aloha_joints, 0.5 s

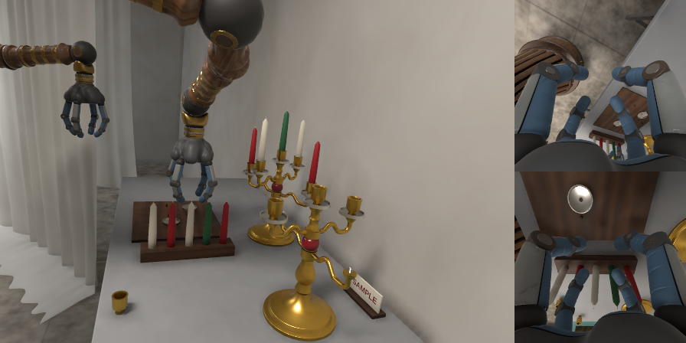R joints 39 81 -115 104 74 -69 139, 616 -148 146, 0 -1 -100, 36 -93 1, 67, tips 0 -44 179, 43 0 178, 1 43 178, -43 0 179. L joints 84 66 -100 132 66 -98 -83, 471 360 259, 0 0 -100, 66 75 0, 59, tips 0 40 179, 39 0 179, 0 -39 179, -39 0 179. Torso joints 466. Camera 93 -936 468, 69 68 -24, 71 -69 11
[1.466, 1.157, -1.743, 2.303, 1.147, -1.717, -1.451, 0.30, 0.000, 0.040, 0.179, 0.039, 0.000, 0.179, 0.000, -0.039, 0.179, -0.039, 0.000, 0.179, 0.684, 1.406, -2.009, 1.809, 1.286, -1.200, 2.422, 0.34, 0.000, -0.044, 0.179, 0.043, 0.000, 0.178, 0.001, 0.043, 0.178, -0.043, 0.000, 0.179, 0.466]

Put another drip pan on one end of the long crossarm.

[1.466, 1.158, -1.742, 2.305, 1.148, -1.718, -1.449, 0.30, 0.000, 0.041, 0.179, 0.039, 0.000, 0.179, 0.000, -0.039, 0.179, -0.039, 0.000, 0.179, 0.493, 1.281, -2.041, 1.650, 1.209, -1.146, 2.447, 0.35, 0.000, -0.044, 0.179, 0.044, -0.001, 0.178, 0.001, 0.043, 0.178, -0.044, 0.000, 0.178, 0.465]
